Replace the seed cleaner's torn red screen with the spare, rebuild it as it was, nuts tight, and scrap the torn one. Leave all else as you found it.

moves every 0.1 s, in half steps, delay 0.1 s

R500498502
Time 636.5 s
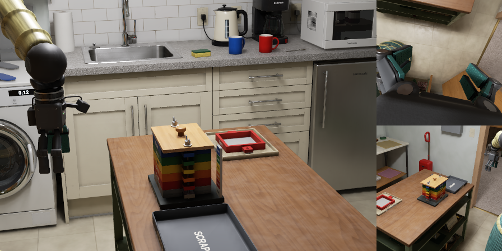C519 R423623555501600500508500400112e356529648

B504500498
B514500493
R502502500 B527500487
B539499481
B549499475
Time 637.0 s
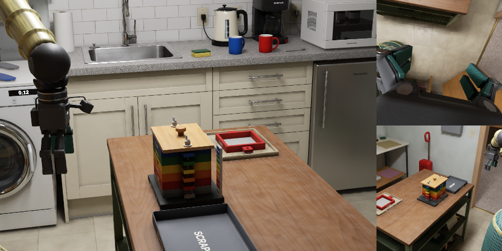C519 R428623550501600500505500400112e364529646

R498500498 B557499472
B561498470
B562498470
B560498473
B554499475
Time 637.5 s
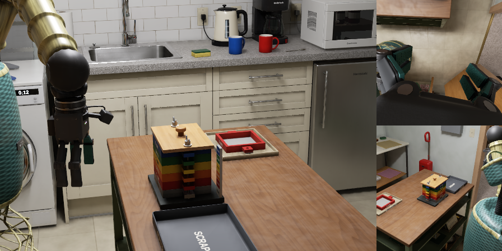C519 R441624534501600500494500400112e388529636

B545499479
R498496502 B534499484
R498496502 B521500490
R498496504
hold
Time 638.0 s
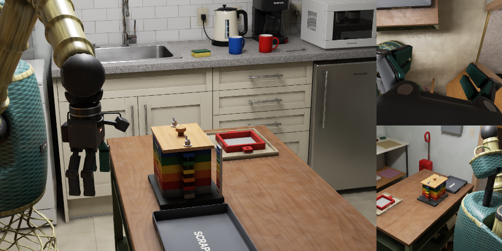C519 R448624527501600500489500401112e400529631

hold
hold
hold
hold
hold
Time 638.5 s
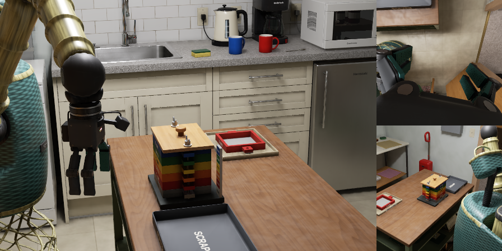C519 R447623527501600500489500401112e399529631

hold
hold
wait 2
Re502494498
hold
Re504486496
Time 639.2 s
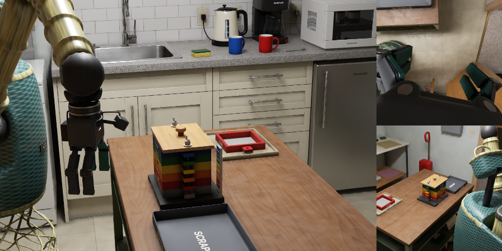C519 R447623527501600500489500401112e399528631

Re506484496
R500500500e506480496
Re508480494
Re508476494
Re508472492
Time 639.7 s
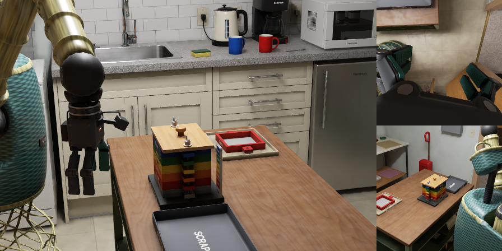C519 R447623527501600500489500401112e401523630

Re508472492
Re510470491
R500500502e509468489
Re509466489
R498500502e509468487
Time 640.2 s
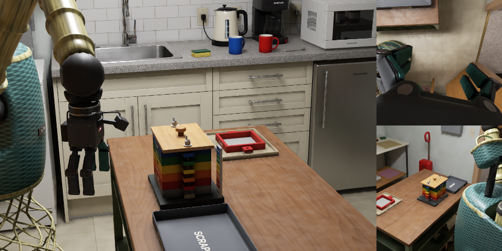C519 R447624527501600500489500401112e404515627

Re509468487
Re511468487
Re511468487
Re511470485
Re509470485
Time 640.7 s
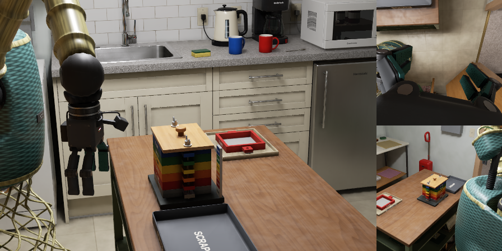C519 R447624527501600500489500401112e407506623

Re509470485
Re511470485
Re511470485
Re511470485
Re511472483
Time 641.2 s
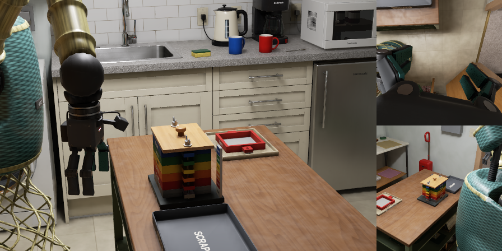C519 R447624527501600500488500401112e410498619

R500498502e511472483
Re509472485
Re507476486
R498498502e507482488
Re506484492
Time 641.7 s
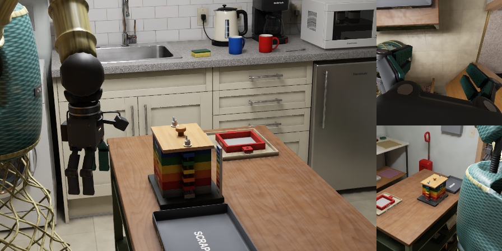C519 R447624527501600500488500401112e412492615

Re504488494
R500496500e504490494
Re502492496
hold
hold
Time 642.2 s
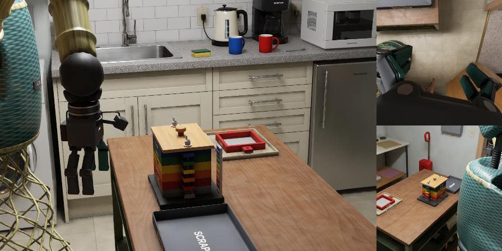C519 R447623527501600500489500401112e413489613

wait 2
R500498502
R504500506
R513502511500500498500
R523506517
R531508524502502496500e502500498
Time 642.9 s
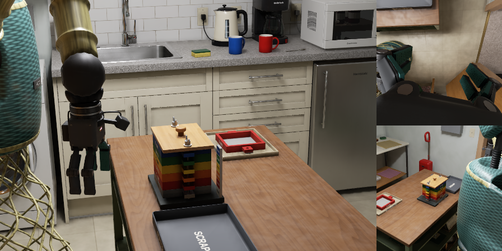C519 R449624528502600500488500401112e414490614

R540510532504502494500e498498496
R548512537504502494500e500498498
R557516547504504494500e502500502
R565516559506504492500e500500502
R572516566505504490500e500500502
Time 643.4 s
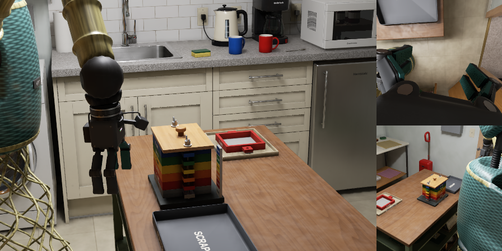C519 R462628538507600503486504401112e415490614

R576514574507506490500e500500502
R581514586509506489500e500500502
R587512597509506487500e500500502
R590508609511506485500e500498502
R591504619513508485500e500498502
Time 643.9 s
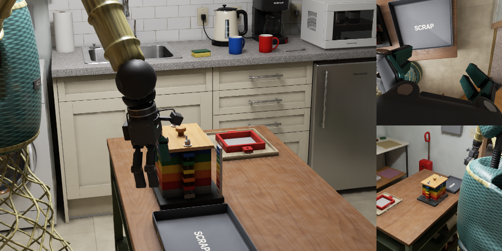C519 R484632561517598510481513403112e416490616

R591500629515508487500e500500502
R592496641517508487500e500500502
R588490653519510487500e498498500
R585480664521510487500e498498500
R579472672523510487500e498498500
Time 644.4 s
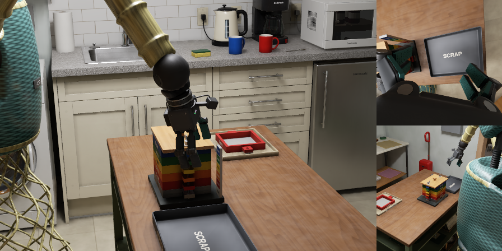C519 R509631599529593522476529408112e417490619

R574464680525510489500e498498500
R564456687528512490500e498498498
R554446691530512490500e496498496
R547440694530510490500e498500492
R538438686531512488500
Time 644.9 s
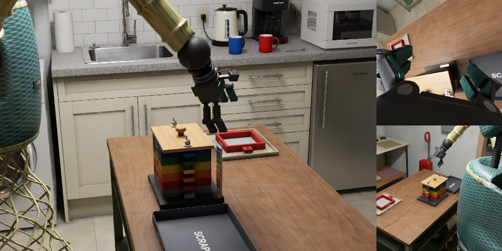C519 R527620649540583539470552420112e418489622

R535444664531516486500
R533460620527520483500
R528480565519524483500e512542423
R519504511509528485500e510548417
R507522480500528492500e509554411
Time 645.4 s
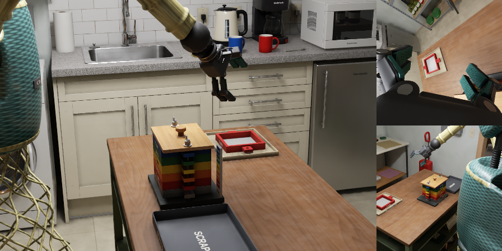C519 R536610680557567546465571439112e420496611

R496536464492528498500e509560407
R488540459490528505500e507558415
R476544461489526513500e506556428
R464542472489524519500e507552440
R455538482491522523500e507548452
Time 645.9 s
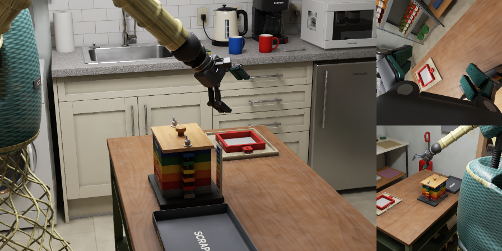C519 R533620671563573525447565445112e422511591

R450532495493522524500e508544462
R448524505496522528500e510544469
R447518515498522528500e515542477
R443510523500520528500e515538483
R441502527500520528500e515536487
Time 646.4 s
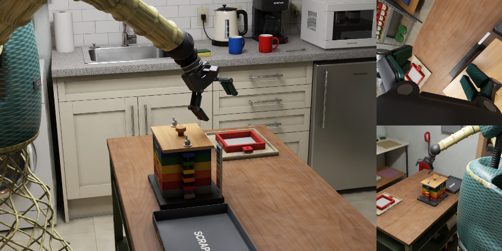C519 R519627671547588510423546456112e425522583

R443496527500520528500e515534489
R443492527500518528500e516532491
R445490525499514526500e514530491
R447488521499512524500e514532493
R449486519499512522500e510524493
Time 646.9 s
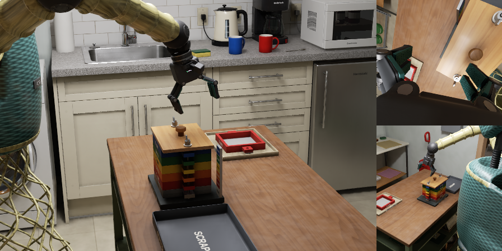C519 R503625678525597504408525469112e428531580

R453484515499510520500e510522497
R459484512497508520500e510522495
R462486510497506518500e510522495
R468486508499504514500e506518496
R472488506499504512500e504514496
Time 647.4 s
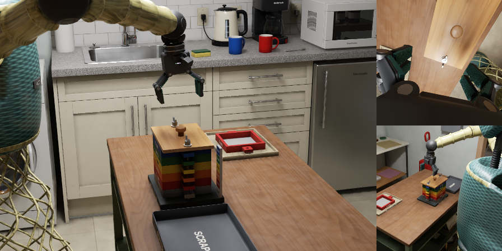C519 R491621681507600501403507476112e430536578

R476488505499504510500e504510498
R484490505498502508500e504508500
R488494503e502506500
hold
hold
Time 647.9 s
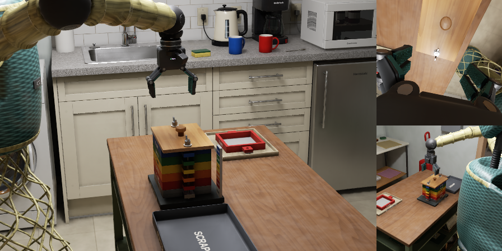C519 R486619682501600500402501478112e430538577

hold
hold
hold
R500514502500500502478
R504534506500500502460
R509560510500500500460
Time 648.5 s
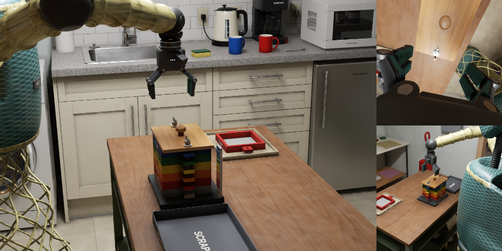C519 R486622682500600500402500478092e432540578

R511578511500500498460
R506574508500500500463
R502556504500500500500
R498536500
R498518502
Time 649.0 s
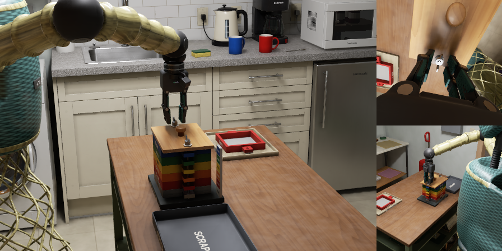C519 R488639684500600500402500478034e437547581

R500506502
hold
hold
R500498500500500500466
hold
R500500500
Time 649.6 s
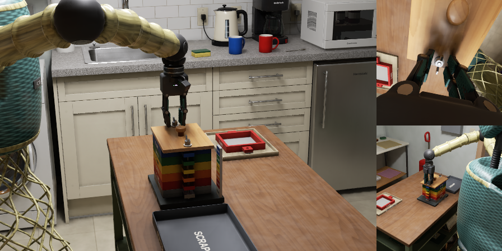C519 R488640684500600500402500478022e437547581

hold
hold
hold
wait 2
R498500500500456500500
R500500500500412500500e501524488
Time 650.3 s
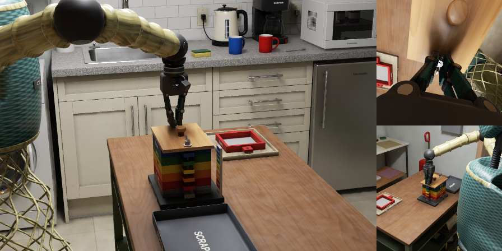C519 R488640684500600500406500467013e437548581

R500500502500394500500
R498500502500392502500
R498500502500394502500
R498500502502398502500
R498500502502424500500
